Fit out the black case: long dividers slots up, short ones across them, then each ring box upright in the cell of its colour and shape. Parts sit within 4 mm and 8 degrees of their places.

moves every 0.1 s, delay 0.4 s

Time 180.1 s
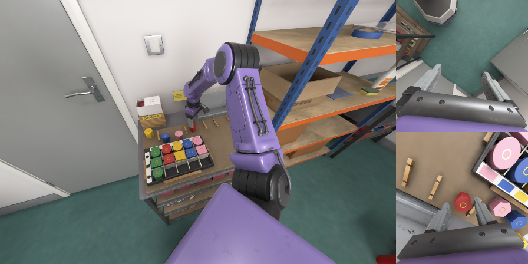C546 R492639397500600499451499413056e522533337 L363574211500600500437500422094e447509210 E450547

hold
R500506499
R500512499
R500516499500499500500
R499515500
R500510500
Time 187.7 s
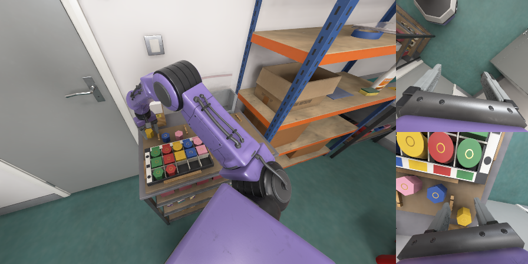C546 R435635370501600499424500435056e488538321 L363574211500600500437500422094e447509210 E450547

hold
hold
hold
hold
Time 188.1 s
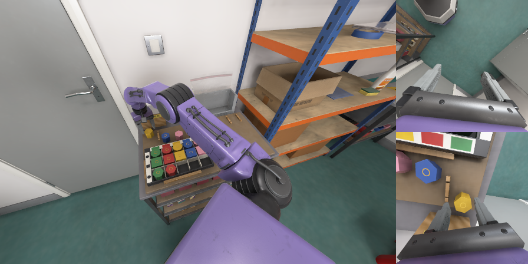C546 R427638383500600500422500438056e484555327 L363574211500600500437500422094e447509210 E450547

hold
R500506500
R500511499
R500516499
R500515500
R500511500
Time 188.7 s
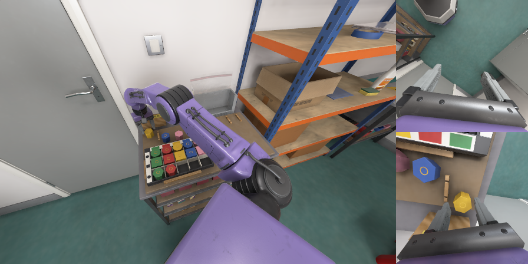C546 R426639383500600500422500438056e484556328 L363574211500600500437500422094e447509210 E450547

hold
hold
R500500500
hold
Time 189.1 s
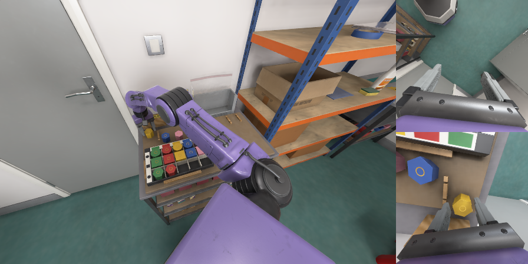C546 R426643383500600500422500438056e483558328 L363574211500600500437500422094e447509210 E450547

hold
R500500500500500500482
hold
hold
hold
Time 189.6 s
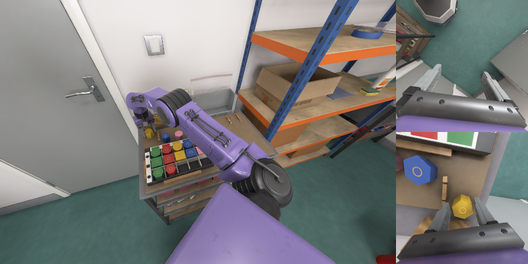C546 R426644383500600500422500438056e483559328 L363574211500600500437500422094e447509210 E450547

R500492500500500500494
R500479500
R504465496
R511456488500499500500
R522459477499497500500
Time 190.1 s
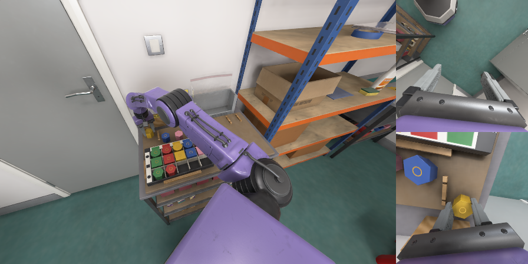C546 R426644383500600500422500438043e483559328 L363574211500600500437500422094e447509210 E450547

R534469466499496499500
R543482457499496499500
R549491451500496499500e525443467
R551496449500496499500e526449466
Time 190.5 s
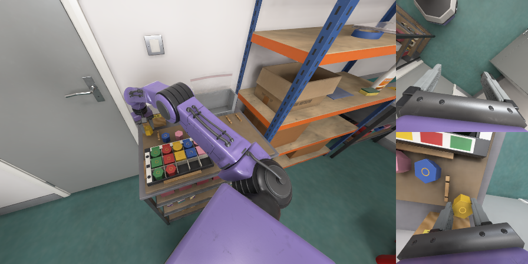C546 R427636382500600501422500437043e485552327 L363574211500600500437500422094e447509210 E450547

R552499448500495499500e527456467
R552500449499495499500e529461469
R552501449499495499500
R551500449499495500500
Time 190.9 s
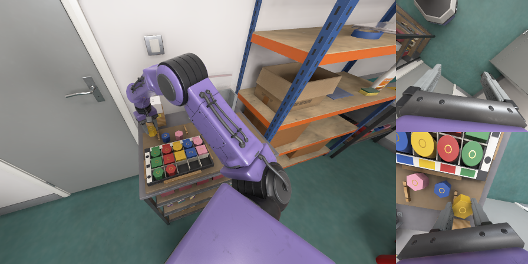C546 R439628370499600500425500434043e492532319 L363574211500600500437500422094e447509210 E450547

R551500448499495500500
R551500448499495500500
R551501448499496499500
R547504453500496499500
